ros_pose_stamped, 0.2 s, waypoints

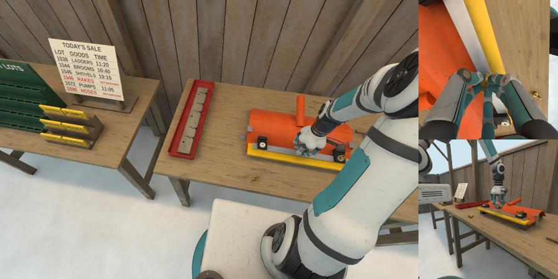R 483 -119 104, 0 0 -100, -28 96 0, 9, tips 0 -20 147, 11 -3 146, 5 6 145, -6 7 146, -17 -5 147. Base. Camera 10 200 833, 52 10 -85, 20 -98 0
pose: {position: {x: 0.4826, y: -0.1192, z: 0.1045}, orientation: {x: -0.141, y: 0.990, z: -0.001, w: 0.002}}
gripper: {position: 0.0091}
thumb: {thumb_x: 0.0000, thumb_y: -0.0199, thumb_z: 0.1468}
index: {index_x: 0.0109, index_y: -0.0034, index_z: 0.1463}
middle: {middle_x: 0.0048, middle_y: 0.0062, middle_z: 0.1450}
ring: {ring_x: -0.0064, ring_y: 0.0074, ring_z: 0.1464}
little: {little_x: -0.0167, little_y: -0.0051, little_z: 0.1469}
base: {forward: 0.0000, left: 0.0000, turn_left: 0.000}

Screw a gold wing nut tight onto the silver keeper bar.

pose: {position: {x: 0.4823, y: -0.1179, z: 0.0984}, orientation: {x: -0.141, y: 0.990, z: -0.001, w: 0.002}}
gripper: {position: 0.0002}
thumb: {thumb_x: 0.0000, thumb_y: -0.0056, thumb_z: 0.1399}
index: {index_x: -0.0070, index_y: 0.0019, index_z: 0.1351}
middle: {middle_x: -0.0052, middle_y: -0.0062, middle_z: 0.1343}
ring: {ring_x: 0.0055, ring_y: -0.0074, ring_z: 0.1344}
little: {little_x: 0.0034, little_y: -0.0066, little_z: 0.1366}
base: {forward: 0.0001, left: -0.0001, turn_left: 0.000}
